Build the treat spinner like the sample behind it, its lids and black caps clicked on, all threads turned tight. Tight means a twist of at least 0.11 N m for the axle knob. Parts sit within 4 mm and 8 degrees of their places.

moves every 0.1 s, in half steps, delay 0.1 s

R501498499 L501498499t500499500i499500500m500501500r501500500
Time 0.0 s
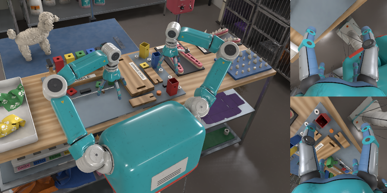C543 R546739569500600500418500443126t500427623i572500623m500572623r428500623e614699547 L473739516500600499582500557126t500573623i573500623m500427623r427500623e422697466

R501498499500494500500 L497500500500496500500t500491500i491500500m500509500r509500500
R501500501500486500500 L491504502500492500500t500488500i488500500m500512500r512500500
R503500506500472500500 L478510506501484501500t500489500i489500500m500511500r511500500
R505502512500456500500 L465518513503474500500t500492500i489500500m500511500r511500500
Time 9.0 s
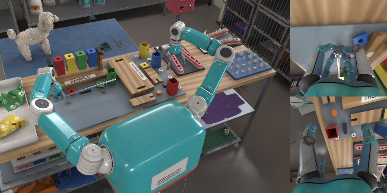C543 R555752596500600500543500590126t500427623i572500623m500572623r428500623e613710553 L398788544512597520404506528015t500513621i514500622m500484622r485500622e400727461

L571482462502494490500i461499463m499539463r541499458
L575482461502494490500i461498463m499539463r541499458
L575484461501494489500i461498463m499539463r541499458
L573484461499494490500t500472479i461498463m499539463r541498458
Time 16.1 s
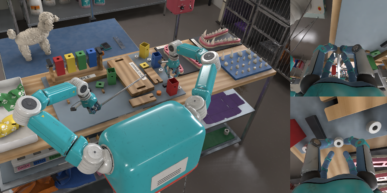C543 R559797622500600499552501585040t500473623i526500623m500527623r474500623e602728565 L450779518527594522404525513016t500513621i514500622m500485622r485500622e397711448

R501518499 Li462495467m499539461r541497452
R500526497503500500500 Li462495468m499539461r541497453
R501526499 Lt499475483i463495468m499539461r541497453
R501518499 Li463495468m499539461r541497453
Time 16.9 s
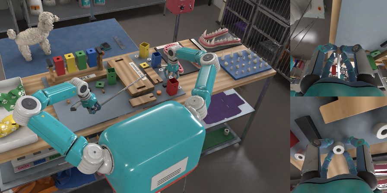C543 R559805622500600500552500586040t500473623i526500623m500527623r474500623e602730566 L450779518527594522404525513016t500514621i514500622m500485622r485500622e397711448

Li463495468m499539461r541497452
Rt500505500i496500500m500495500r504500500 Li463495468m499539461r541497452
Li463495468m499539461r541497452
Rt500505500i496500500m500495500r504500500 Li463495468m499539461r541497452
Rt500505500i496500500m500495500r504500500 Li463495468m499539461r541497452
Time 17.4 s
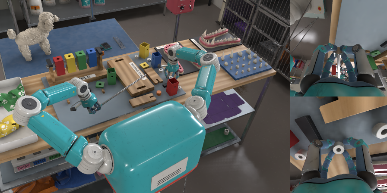C543 R559805622500600500552500586031t500478623i523500623m500523623r477500623e602730565 L450779518527594522404525513016t500514621i514500622m500485622r485500622e397711448

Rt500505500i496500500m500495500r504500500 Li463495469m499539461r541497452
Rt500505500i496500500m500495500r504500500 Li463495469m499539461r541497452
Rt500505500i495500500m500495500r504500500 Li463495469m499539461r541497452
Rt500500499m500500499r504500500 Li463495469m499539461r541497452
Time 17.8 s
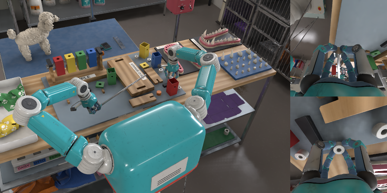C543 R559805622500600500552500586023t500483624i519500623m500519624r481500623e602730565 L450779518527594522404525513016t500514621i514500622m500485622r485500622e397711448

Rt500500499i501500500m500500499r505500500 Li463495469m499539461r541497452
Rt500508496i492500496m500489495r508500496 Li463495469m499539461r541497452
Rt500515494i483500491m500480491r516500492 Li463495469m499539461r541497452
Rt500515493i481500490m500479490r516500490 Li463495469m499539461r541497452
R501494499t500513494i482500491m500481491r515500492 L501496499503500497500i463495469m499539461r541497452
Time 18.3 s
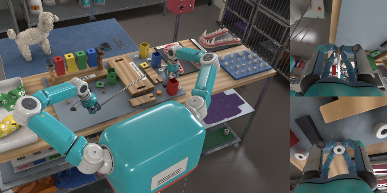C543 R559805622500600500552500586021t500484623i518500623m500518623r483500623e602730565 L450779518527594522404525513016t500514621i514500622m500485622r485500622e397711448

R501486499e497490500 L501496499504500496500i463495469m499539461r541497452
R499472496497500503500 L501496499506500495500i463495469m499539461r541497451
R492456488492502510500 L500496497506502495500i463495469m499539460r541497451
R481444474483506520500 L500494497506502495500i463494469m499539460r541497451
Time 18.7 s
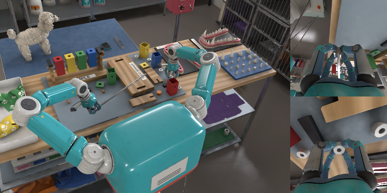C543 R559802621499600499552501586021t500484623i518500623m500518623r483500622e602729565 L450779518529593524404526513016t500514621i514500622m500485622r485500622e397712447

R469436457471512534500t500514493i482500490m500480490r516500491 L501494499505500493500i463494469m499539460r541497451
R460432444460514545500i481500490 L500496500503500494500i463494469m499539461r541496451
R454432434449516551500t500515492i480500489m501478489r518500490 L500496500t499475484i463494469m499539461r541496451
R450432430444516554500t500517491i478500487m501476487r520500488 Li463494469m499539461r541496451
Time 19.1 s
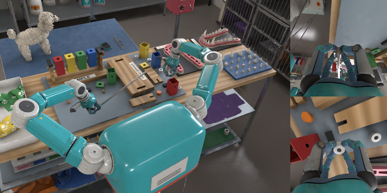C543 R551787611471593476554536576020t500484623i518500623m500518623r484500622e607727563 L450779519532591526405529515016t500514621i514500622m500485622r485500622e395713445

R445432428441516554500i477500487m501475486r521500488 Li463494469m499539460r541496451
R445434428439514552500m501475486e517516495 Li463494469m499539460r541496451
R445436428438512551500m501475486e517518495 Li463494470m499539461r541496451
R448442431443508547500m501475486e516522497 Li463494470m499539461r541496451
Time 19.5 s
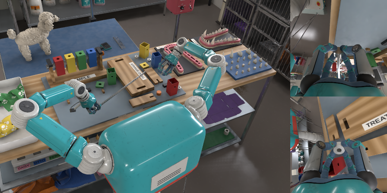C543 R538773594436556447537583543020t500484623i517500622m500518623r484500622e611731561 L450779519532591526405529515016t500514622i514500622m500485622r485500622e395713445

R453452440453506537500e513518496 Li463494470m499539461r541496451
R463466453466504528500 Li463494469m499539460r541496451
R475480469482502516500 Li463494469m499539460r541496451
R487492482493500507500 Li463494470m499539461r541496451
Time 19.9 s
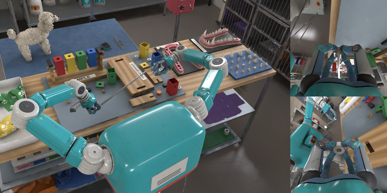C543 R528763583424520438515598513020t500484623i517500622m500518623r484500622e613734561 L450779519532591526405529515016t500514622i514500622m500485622r485500622e395713445

R496496493497500503500 Li463494470m499539461r541496451
Li463494470m499539461r541496451
Li463494470m499539460r541496451
Li463494470m499539460r541496451
